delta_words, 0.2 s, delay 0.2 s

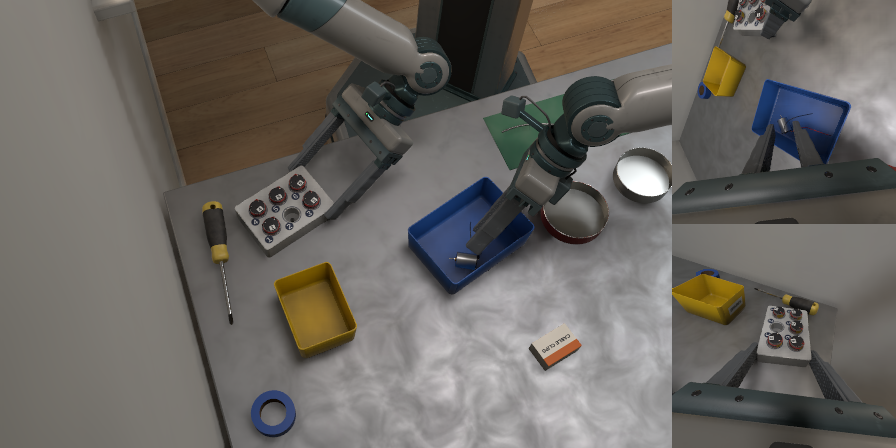R -56 1088 618, -65 62 -45, -57 0 82, 93. L 193 1051 512, -46 85 -27, 37 46 81, 33. Camera 1913, -2 89 45, 100 2 0

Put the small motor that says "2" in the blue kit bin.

R right 0 tipaway 0 close 10 L right 28 up 80 near 40 tipaway 2 tipright 4
